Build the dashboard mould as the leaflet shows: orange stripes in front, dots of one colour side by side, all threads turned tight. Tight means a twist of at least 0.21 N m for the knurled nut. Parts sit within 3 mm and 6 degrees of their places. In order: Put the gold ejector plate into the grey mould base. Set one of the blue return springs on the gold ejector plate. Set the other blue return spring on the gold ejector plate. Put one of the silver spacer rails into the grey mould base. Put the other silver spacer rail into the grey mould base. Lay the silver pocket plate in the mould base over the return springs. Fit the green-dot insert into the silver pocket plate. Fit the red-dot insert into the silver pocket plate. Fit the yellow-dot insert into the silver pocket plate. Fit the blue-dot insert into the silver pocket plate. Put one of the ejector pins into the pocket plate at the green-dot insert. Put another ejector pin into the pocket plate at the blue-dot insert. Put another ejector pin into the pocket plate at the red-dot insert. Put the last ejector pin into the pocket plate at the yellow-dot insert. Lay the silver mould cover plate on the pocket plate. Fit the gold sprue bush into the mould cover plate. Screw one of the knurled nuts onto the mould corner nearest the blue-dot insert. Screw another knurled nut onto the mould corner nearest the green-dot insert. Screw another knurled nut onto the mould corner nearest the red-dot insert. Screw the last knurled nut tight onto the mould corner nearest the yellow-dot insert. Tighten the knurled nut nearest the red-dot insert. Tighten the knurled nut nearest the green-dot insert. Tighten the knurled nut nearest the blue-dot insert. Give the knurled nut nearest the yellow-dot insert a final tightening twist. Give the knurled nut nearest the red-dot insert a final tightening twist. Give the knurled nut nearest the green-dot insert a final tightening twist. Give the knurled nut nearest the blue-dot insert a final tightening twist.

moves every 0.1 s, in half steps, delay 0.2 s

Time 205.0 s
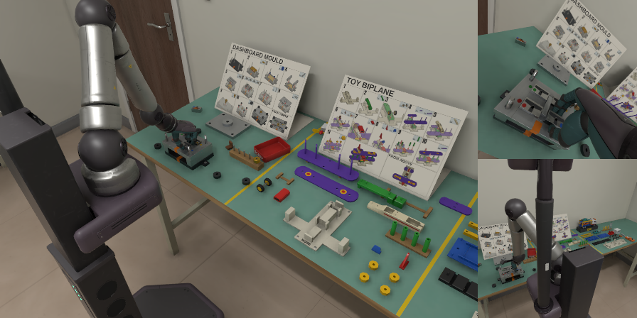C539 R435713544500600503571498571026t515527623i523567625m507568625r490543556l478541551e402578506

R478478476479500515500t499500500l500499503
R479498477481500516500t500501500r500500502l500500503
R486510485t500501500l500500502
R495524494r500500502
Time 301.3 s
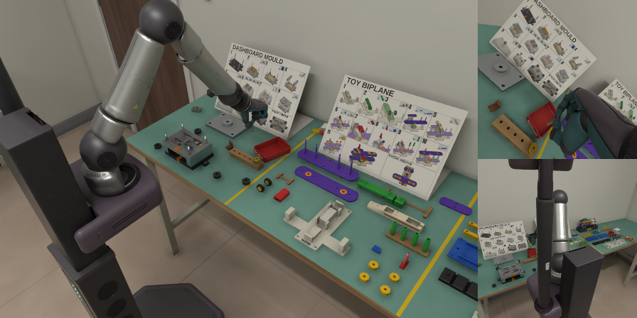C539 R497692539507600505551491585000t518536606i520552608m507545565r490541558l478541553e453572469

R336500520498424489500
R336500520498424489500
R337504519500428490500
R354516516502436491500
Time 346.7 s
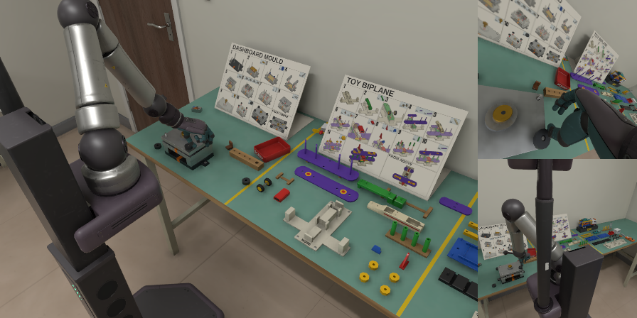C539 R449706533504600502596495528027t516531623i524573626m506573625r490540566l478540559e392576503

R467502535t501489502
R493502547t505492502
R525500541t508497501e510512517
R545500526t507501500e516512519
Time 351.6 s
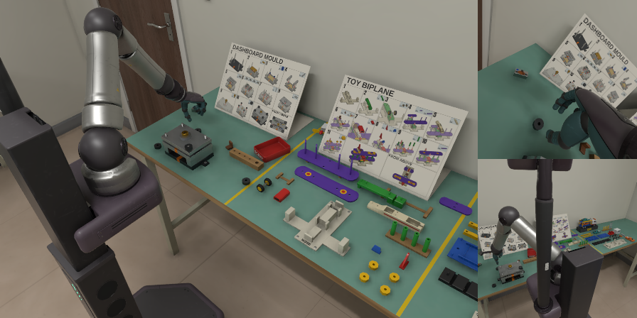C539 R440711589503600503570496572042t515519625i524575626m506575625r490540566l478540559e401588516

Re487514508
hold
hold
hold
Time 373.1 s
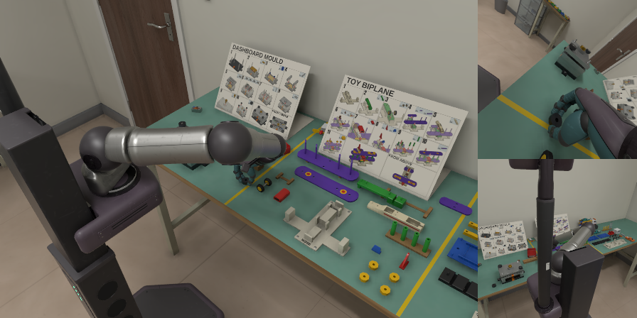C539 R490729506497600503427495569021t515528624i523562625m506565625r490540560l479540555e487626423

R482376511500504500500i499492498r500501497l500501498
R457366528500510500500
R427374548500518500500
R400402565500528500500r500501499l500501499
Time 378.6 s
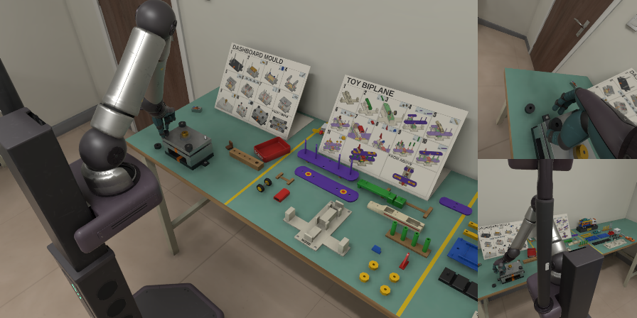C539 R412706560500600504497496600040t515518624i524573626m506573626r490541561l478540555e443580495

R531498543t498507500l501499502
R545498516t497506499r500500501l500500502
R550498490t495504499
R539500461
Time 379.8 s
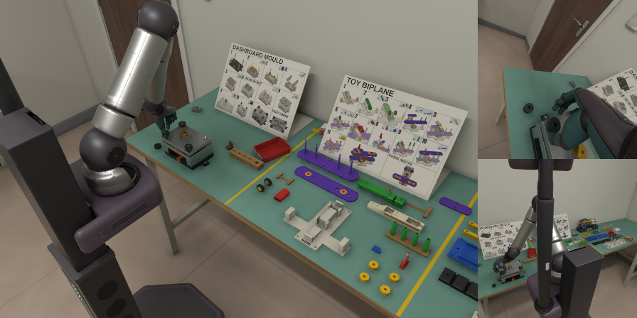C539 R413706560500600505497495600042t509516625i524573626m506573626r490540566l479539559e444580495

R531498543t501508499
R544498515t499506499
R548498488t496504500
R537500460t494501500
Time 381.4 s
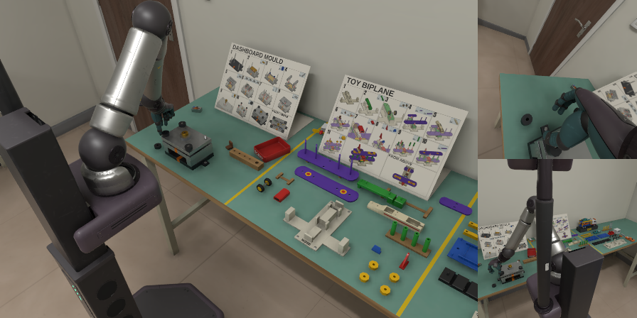C539 R411707568500600504497496600042t521516625i524573626m506573626r490540566l479539559e441582499

R520500443t492498500
R494500438t493493501
R470502446t497489502
R453502473t501487502
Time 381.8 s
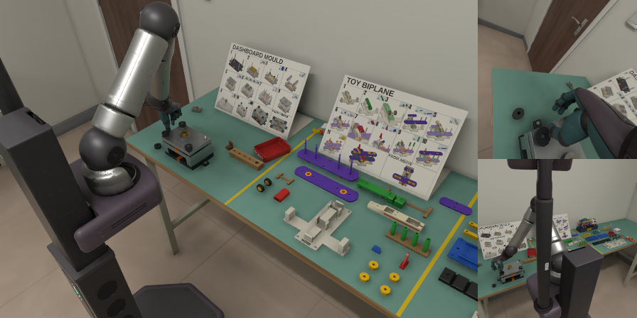C539 R418706565500600505498495600027t515531622i524573626m506573626r490540566l479539559e446581495

R447502501t506490502
R459500532t508496501
R479500549t508502500
R506498552t506507500
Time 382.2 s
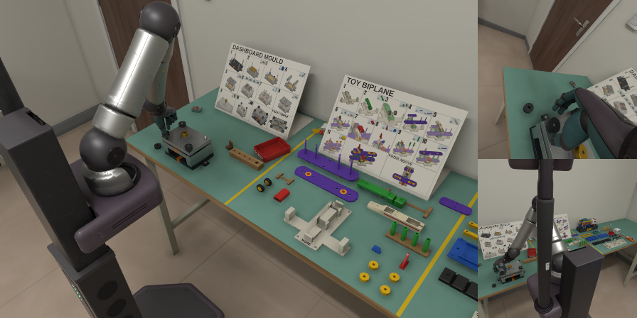C539 R413707560500600505497495600043t508515624i524573626m506573626r490540566l479539559e445581495

R529498541t503510499
R545498516t499511499
R550498490t495509499
R539498461t493504500
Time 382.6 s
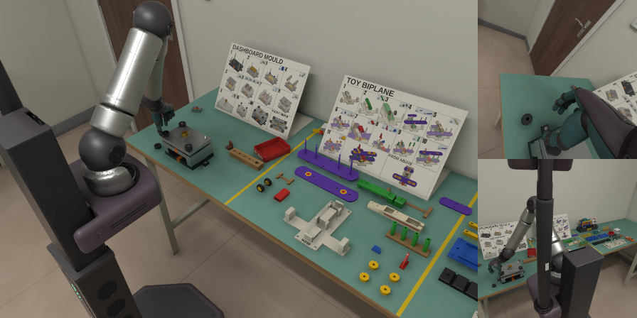C539 R411707568500600504497496600042t521516625i524573626m506573626r490540566l479539559e441582499

R518500441t492499500e542500464
R492500440t494494501
R469502447t497489502
R453502473t501487502
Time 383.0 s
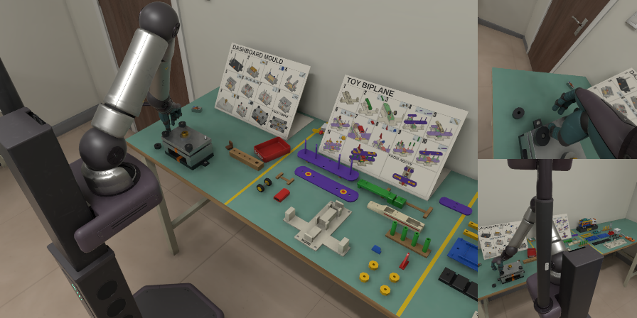C539 R418707565500600505497495600026t515532622i524573626m506573626r490540566l479539559e446582495

R446500500t506489502
R457498531t509495501
R479498549t509502501
R506498552t507507500
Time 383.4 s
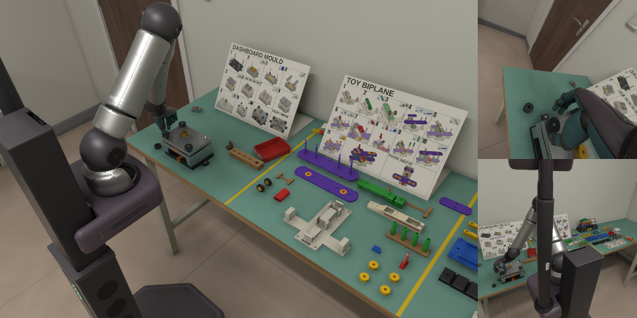C539 R413707560500600505497496600042t508516624i524573626m506573626r490540566l479539559e446581495

R531498543t503510500
R545498516t499510499
R548498488t495508499
R537498460t494503499
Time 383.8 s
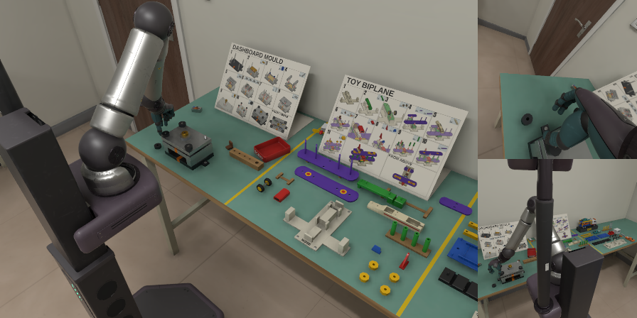C539 R411707568500600504497496600042t522517625i524573626m506573626r490540566l479539559e441582499

R517500443t494499500
R492500440t495494501
R469502447t497489502
R451502472t501485503e493500510
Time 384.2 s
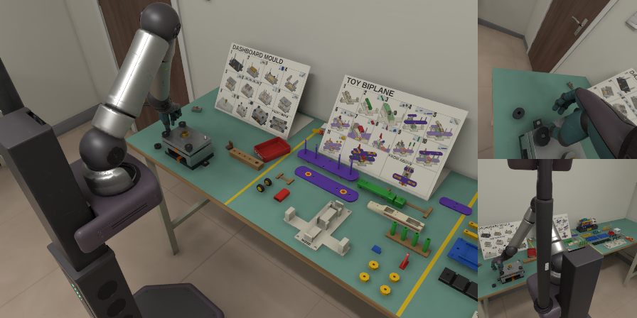C539 R418707565500600505497495600026t516532622i524573626m506573626r490540566l479539559e446582495

R445502497t506485503
R456500530t511492502
R473498547t512500501
R487496545t507505500
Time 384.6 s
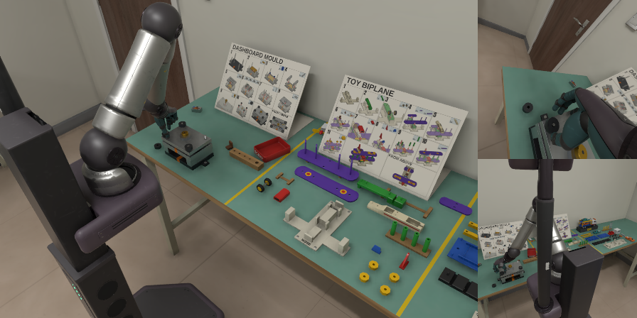C539 R413707560500600505497495600043t506515624i524573626m506573626r490540566l479539559e446582495

R490496527t503507499
Rt500506499
Rt497504500
Rt496503500
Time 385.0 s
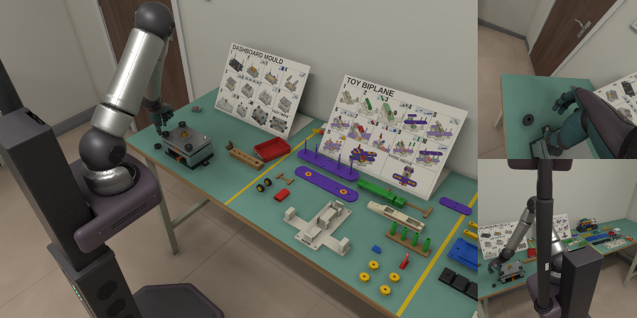C539 R409707567500600504497496600041t519517625i524573626m506573626r490540566l479539559e441582499

R500498497
hold
hold
R500486497500534500500t500497500i500503500m500503500
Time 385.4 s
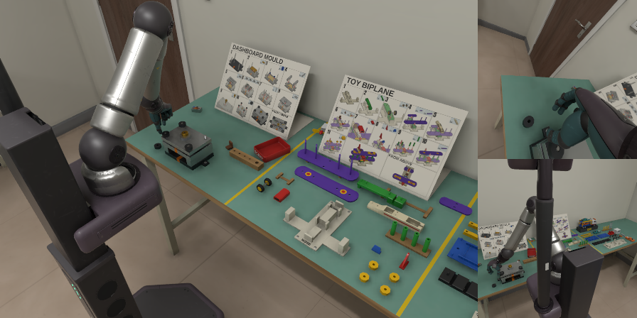C539 R409707567500600505497495600037t515521625i524573626m506573626r490540566l479539559e440582500

R500474497500568500500e416468510
R496466499500594500500e395464514
R495466496500600500500
R495470496500600500500
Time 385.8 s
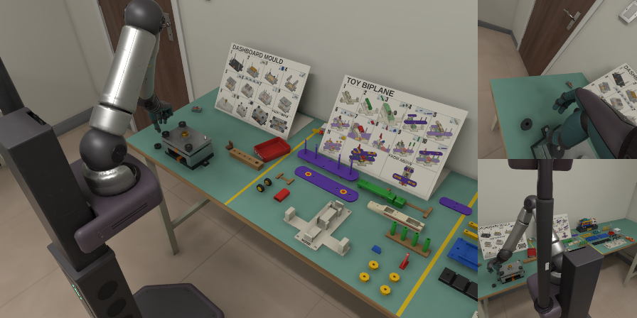C539 R408704568501600504526495596042t515519625i524575626m506576626r490540566l479539559e430578501

R492474494498596499500
R488476496498596499500
R484480495498594499500
R479486495498596499500
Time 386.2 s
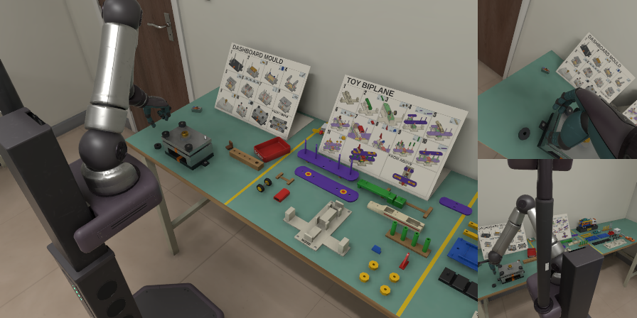C539 R408700568503600504569495573043t515518625i524576626m506576626r490540566l479539559e421577503

R476492495498598499500
R476502495498600499500
R478508496500600500500
R482516497500598500500
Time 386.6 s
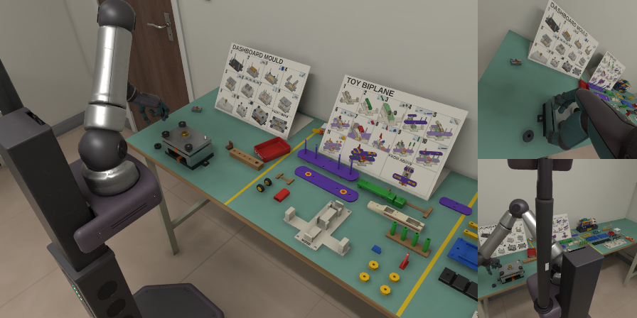C539 R405698568504600502597496525043t515518625i524576626m506576626r490540566l479539559e414581509

R488518499500598500500
R491522498499596502500
R494522498499596502500
R494524498500600500500
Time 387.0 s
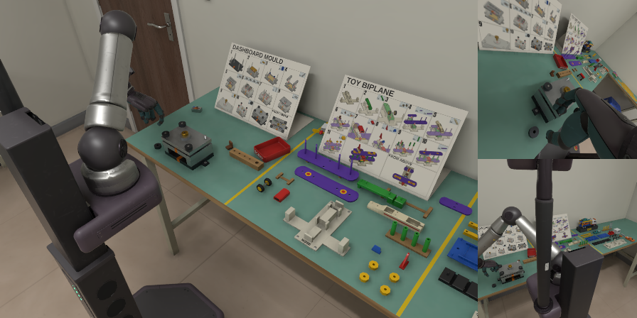C539 R402700568504600499595496468043t515518625i524576626m506576626r490540566l479539559e410591518

R497526498500604500500
R497526498500598500500
R498526499500592500500
R497528498500590500500e561568518
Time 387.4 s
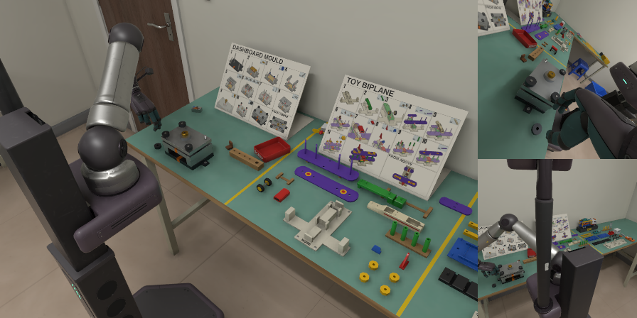C539 R401705568503600497561496421043t515518625i524576626m506576626r490540566l479539559e412602524

R498534496500590500500e588578513
R500550497499568502500e574578510
R501560498e539566511
R497550498
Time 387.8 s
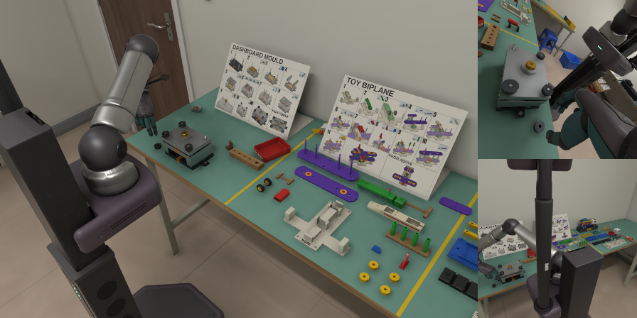C539 R400710568501600496513496401043t515518625i524576626m506576626r490540566l479539559e420613528

hold
hold
hold
hold
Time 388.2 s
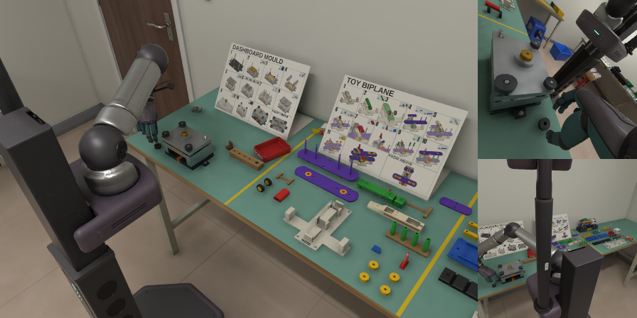C539 R400717568500600495503495400043t515518625i524576626m506576626r490540566l479539559e425621529

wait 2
R501518496
R502538494
R502552494
R502550497t500506500i500493500m500494500e504542505
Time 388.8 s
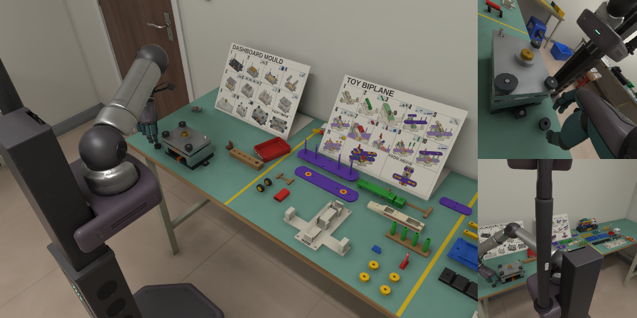C539 R400719568500600495503495400043t515518625i524576626m506576626r490540566l479539559e425622529

R501540496
R500530497t500506500i500493500m500494500
R500516497t500505500i500493500m500494500
Rt500505500i500493500m500494500
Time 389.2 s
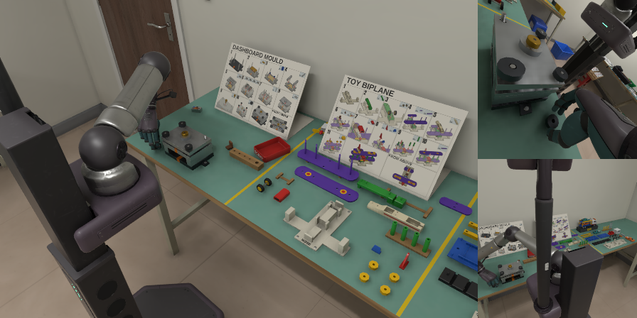C539 R401727567500600495503495400032t515523625i524569626m506571626r490540566l479539559e426628530

Rt500505500i500493500m500494500
Rt500500499i499498499m500494499
Rt500505499i499495499m500498499
Rt501513497i499493498m500496498r500500498l500501498
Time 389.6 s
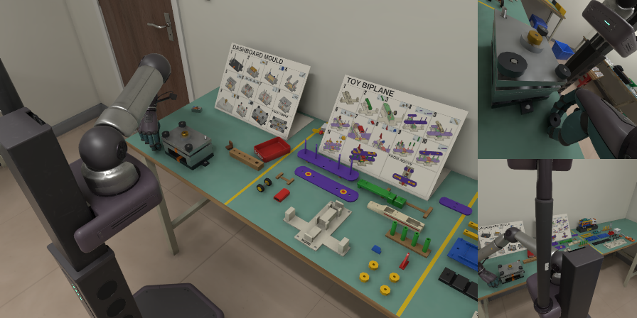C539 R400729567500600495503495400024t515526625i525564627m506564626r490540566l479539559e426630531

Rt502519495i499491497m500495497r500500497l501500497
Rt502514497i499492498m500495498l501501497
Rr500500497l501501497
Rr500500497
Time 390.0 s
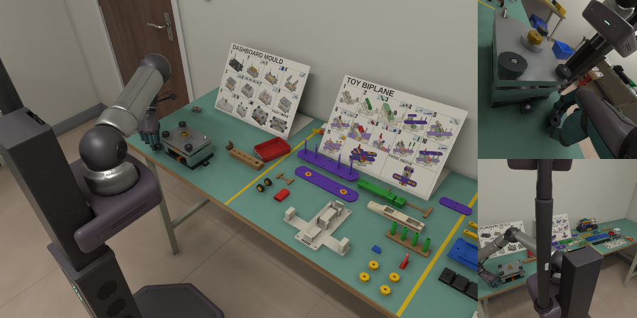C539 R400729567500600495503495400022t515527624i525564626m506563625r490540564l479539557e426630531

Ri498492497r500500497l500500498
Rr500500497l500500498
R501482498
R501448498r500501497l500501498
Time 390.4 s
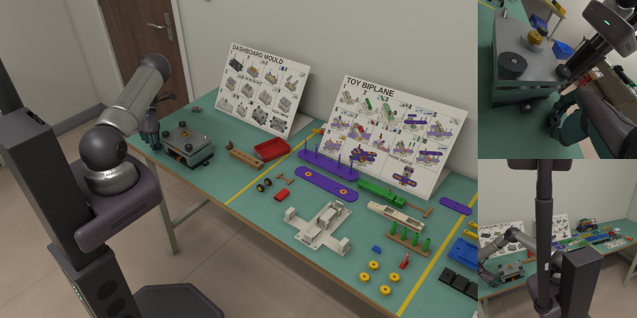C539 R400729567500600495503495400022t515527625i524563626m506563625r490540561l479540554e426630531

R505408496500496500500
R510372493500488500500
R524362488500468500500t502515496i498491498r500501498l500501499
R540372483500440500500t502517495i498490497m499494497
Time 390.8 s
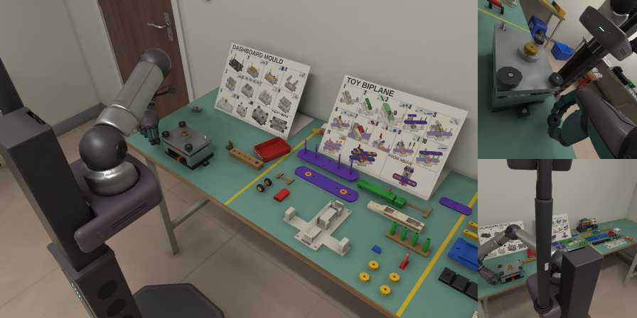C539 R401720567500600495504495400022t515527625i524564626m506563625r490541558l478541552e427625530

R561402475500416500500t502519494i498489497m499493497r500501499
R576434471500402500500t502518495r500502499
R587462467501398498500
R591482468501398498500
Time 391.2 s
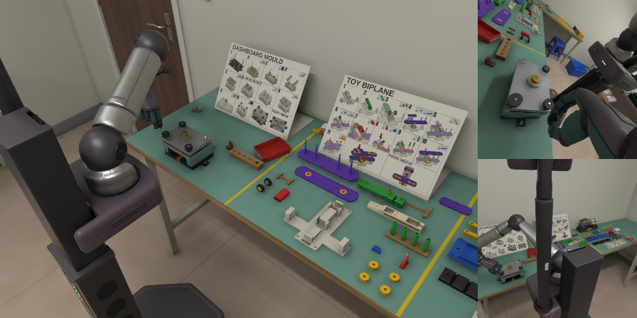C539 R408700565501600496538496408021t515528624i524564626m506563625r490542556l478542551e429609524

R591492465500396497500
R589496467498396499500
R589498467498396499500e537430426
R591498465500398500500
